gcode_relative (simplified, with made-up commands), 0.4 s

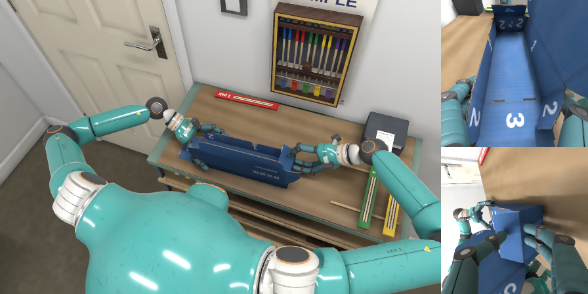R 433 -147 935, -5 83 -55, -6 -56 -83, 28, tips 0 -22 145, 12 23 146, -12 24 146. L 405 113 890, -4 -82 -57, -100 5 0, 117, tips 0 72 144, 12 -63 146, -12 -63 147. Base. Camera -128 -234 1855, 48 29 -83, 39 -92 -9

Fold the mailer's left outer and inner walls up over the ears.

T1 G91 G1 X1.5 Y2.3 Z-10.7 A-14.0 B-0.1 C1.1 S29.7
T1 M100 (thumb) 0.0 -9.0 3.6
T1 M100 (index) 0.0 4.8 2.1
T1 M100 (middle) 0.0 2.9 2.0
T2 G91 G1 X0.0 Y0.0 Z0.0 A0.0 B0.0 C0.0 S101.6
T2 M100 (index) 0.0 1.0 0.1
